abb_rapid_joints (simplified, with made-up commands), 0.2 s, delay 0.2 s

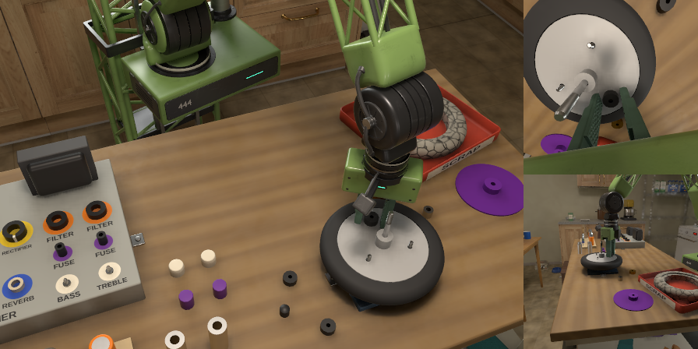R joints 3 31 113 0 36 -133, 764 -34 65, 0 0 -100, -76 -65 0, 30. Torso joints 567. Base. Camera 1106 -507 769, -55 40 -73, 58 81 0
MoveAbsJ [2.8,31.3,113.0,0.1,35.7,-133.5], v10, fine, tool0;
g_MoveTo 30.3;
Set_torso [567.4];
Set_base [0.0,0.0,0.0];

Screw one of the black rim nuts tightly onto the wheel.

MoveAbsJ [2.8,31.3,113.1,0.1,35.5,-166.8], v10, fine, tool0;
g_MoveTo 0.3;
Set_base [-0.2,-0.2,0.0];
